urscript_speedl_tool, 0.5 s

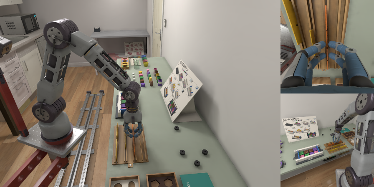R -43 644 693, 0 100 0, 100 0 8, 7, tips 19 -12 147, 18 11 147, -18 11 146, -18 -12 146. Base. Camera 708, -1 50 86, 100 1 0

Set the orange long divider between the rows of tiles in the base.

speedl(in_tool([-0.004, -0.001, 0.035, 0.00, 0.00, 0.00]), a=5)
rq_move(241)
set_thumb([0.000, 0.000, 0.000])
set_index([0.000, 0.000, 0.000])
set_middle([0.000, 0.000, 0.000])
set_ring([0.000, 0.000, 0.000])
set_base([0.000, 0.000, 0.000])
